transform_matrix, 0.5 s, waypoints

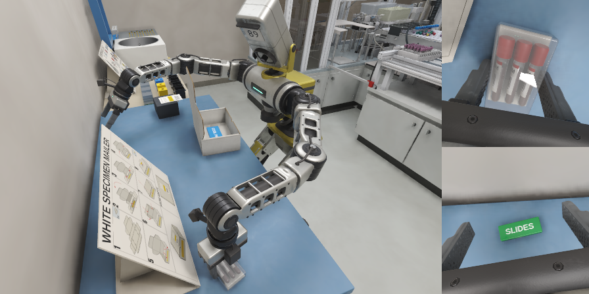R 728 -199 901, 67 5 -74, 7 -100 0, 110. L 517 525 795, 0 0 -100, -97 -23 0, 57. Base. Camera 640 820 1399, -32 -74 -59, -91 41 -3
right matrix: 0.740 0.070 0.669 0.728 0.052 -0.998 0.048 -0.199 0.671 -0.001 -0.742 0.901; gripper: 0.110
left matrix: 0.227 -0.974 -0.003 0.517 -0.974 -0.227 0.001 0.525 -0.002 0.003 -1.000 0.795; gripper: 0.057
base: 0.000 0.000 0.000

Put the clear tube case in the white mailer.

right matrix: 0.740 0.070 0.669 0.728 0.052 -0.998 0.047 -0.200 0.671 0.000 -0.741 0.901
left matrix: 0.227 -0.974 -0.003 0.511 -0.974 -0.227 0.002 0.521 -0.002 0.002 -1.000 0.895; gripper: 0.047
